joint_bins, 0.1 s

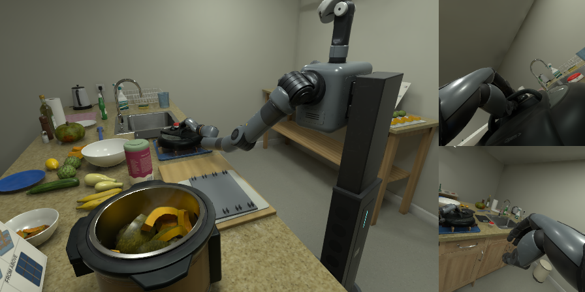R joints 0 59 22 113 95 -60 -7, 557 -365 320, 27 46 -84, 85 30 44, 27, tips 17 25 124, 25 68 125, 6 68 125, -13 40 67. L joints 32 21 -23 47 -95 -33 131, 799 263 127, 81 23 -54, -52 -14 -84, 0, tips 15 -41 121, 24 -50 123, 6 -46 122, -13 -48 119. Torso joints 806. Base. Camera -422 993 598, 71 -59 -39, -64 -76 -2

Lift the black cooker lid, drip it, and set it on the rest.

128 128 128 128 128 128 128 71 128 128 128 128 128 128 128 128 128 128 128 128 128 128 128 128 128 128 128 0 128 128 128 128 128 128 128 128 128 128 128 128 128 128 128 128
